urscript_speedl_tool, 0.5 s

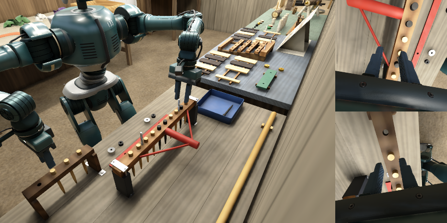R -373 520 425, 1 100 0, -82 1 57, 30. L 52 456 673, -9 99 -13, -83 0 56, 30. Base. Camera 702, 0 61 79, 100 1 0

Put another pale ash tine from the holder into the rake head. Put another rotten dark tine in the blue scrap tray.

speedl(in_tool([0.000, 0.001, 0.014, 0.00, 0.00, 0.00]), a=5) # right
rq_move(184) # right
speedl(in_tool([0.168, 0.061, 0.088, 0.00, 0.37, 0.00]), a=5) # left
rq_move(185) # left
set_base([0.000, 0.000, 0.000])
